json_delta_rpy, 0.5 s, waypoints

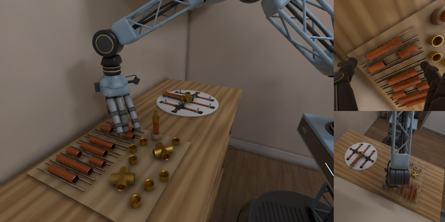R 860 91 75, 1 3 -100, -75 66 2, 147, tips 0 -86 176, 30 124 157, 0 85 178, -30 125 157. Base. Camera 498 631 437, 25 -85 -47, -96 -29 1

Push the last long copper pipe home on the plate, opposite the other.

{"arm": {"position": {"x": 29.0, "y": 199.8, "z": -11.3}, "rotation": {"roll": -1.6, "pitch": 0.4, "yaw": 30.3}, "thumb": {"thumb_x": 0.0, "thumb_y": 0.0, "thumb_z": 0.1}, "index": {"index_x": 0.0, "index_y": 0.4, "index_z": -0.4}, "middle": {"middle_x": 0.0, "middle_y": -0.1, "middle_z": 0.1}, "ring": {"ring_x": 0.0, "ring_y": -0.3, "ring_z": 0.2}}}
